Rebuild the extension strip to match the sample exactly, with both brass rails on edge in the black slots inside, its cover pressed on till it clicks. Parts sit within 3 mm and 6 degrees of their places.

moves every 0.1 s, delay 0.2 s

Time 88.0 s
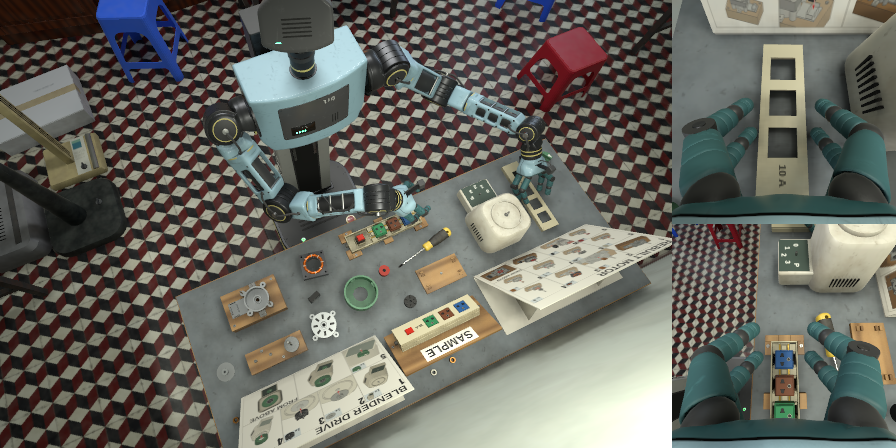C570 R561772366561575527540500408049t519467631i519532631m481532631r481468631e462769365 L661800384526574438408500461063t519540631i519460631m481460631r481540631e584766462

hold
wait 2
Lt500495500i500505500m500505500r500495500
hold
Lt500495500i500505500m500505500r500495500
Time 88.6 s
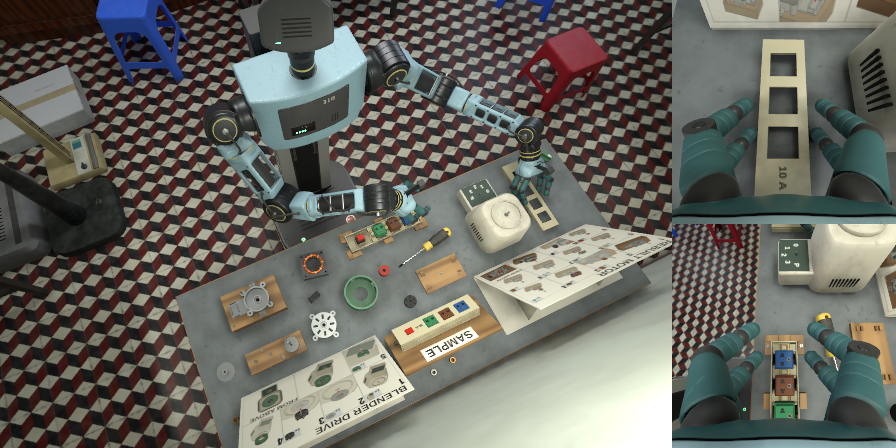C570 R561772366561575527540500408049t519467631i519532631m481532631r481468631e462769365 L661802384526574438408500461063t519540631i519460631m481460631r481540631e584766462

Lt500496500i500506500m500506500r500494500
Lt500488498i500519496m500520496r500481496
Lt500480495i500531491m500532491r500468491
Lt500502501i500497501m500502500r500499500
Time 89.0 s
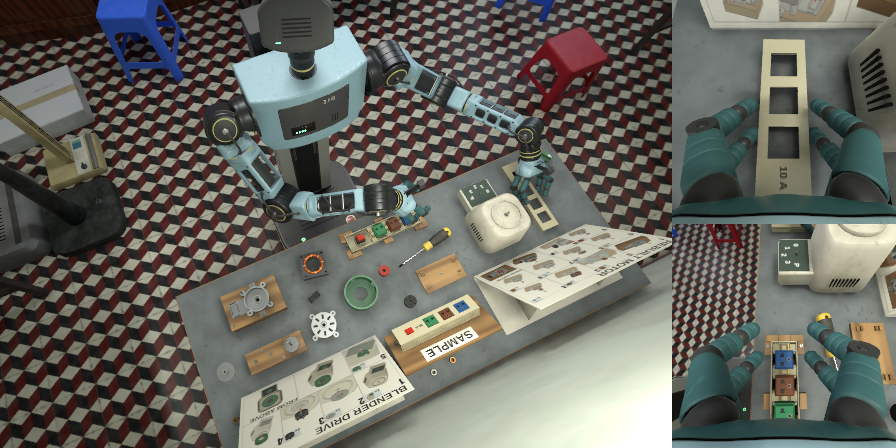C570 R561772366561575527540500408049t519467631i519532631m481532631r481468631e462769365 L661802384526574438408500461046t519532630i519470631m481465631r481535631e584766462

Lt500509502i500487502
Li500481504r500499500
Lm500503500
Lr500497500
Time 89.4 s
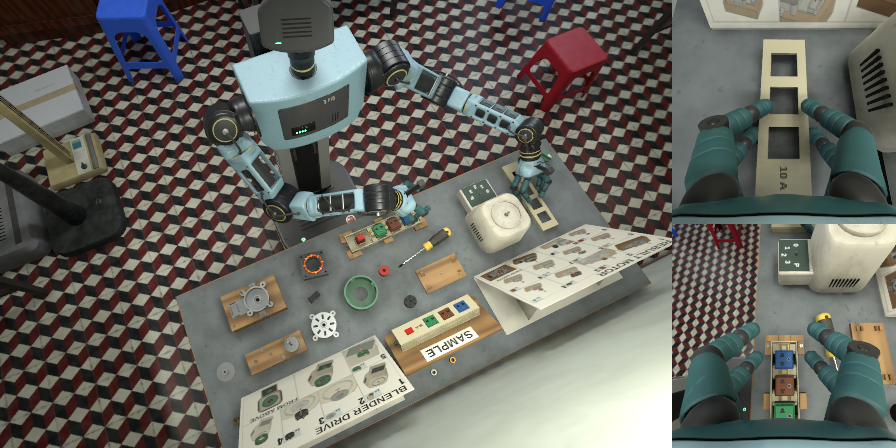C570 R561772366561575527540500408049t519467631i519532631m481532631r481468631e462769365 L661802384526574438408500461042t519531631i519473630m481464631r481536631e584766462

Lm500504500
Lr500496500
L499494500500498499500m500505500
L499484500500496499500r500495500
L499477500500490500500m500505499e498501501
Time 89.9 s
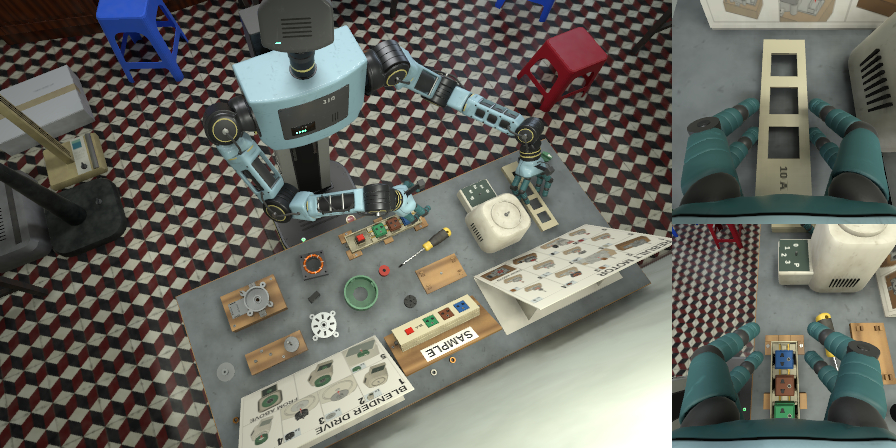C570 R561772366561575527540500408049t519467631i519532631m481532631r481468631e462769365 L661801384526574439408500461050t519533631i519467631m481464631r481536631e584766462

L499473501500484500500m500505499
L499474501500479500500m500506499r500494499
L499474501500477500500
L499475501499476500500m500506499r500493499
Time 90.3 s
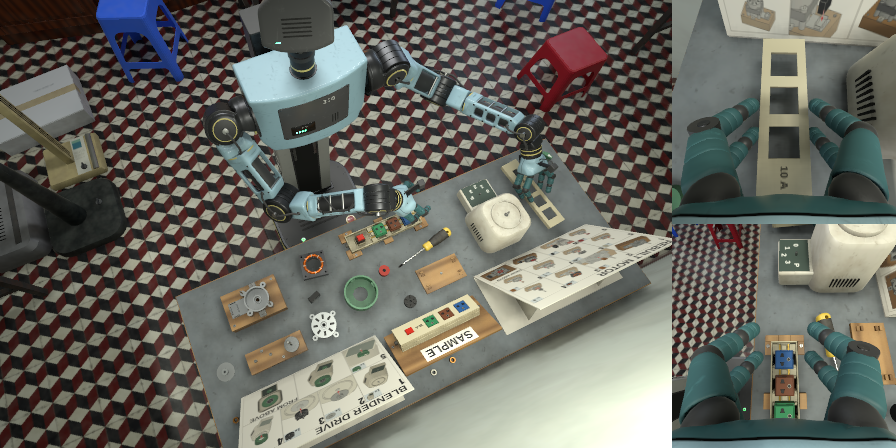C570 R561772366561575527540500408049t519467631i519532631m481532631r481468631e462769366 L662794384535575443415500448051t519533631i519466631m481465631r481536631e583767463

L499475501499475500500
L498475501500475499500m500507499r500493499e500504489
L497475503500475499500e502502490
L495475505500475499500r500492499e506497495
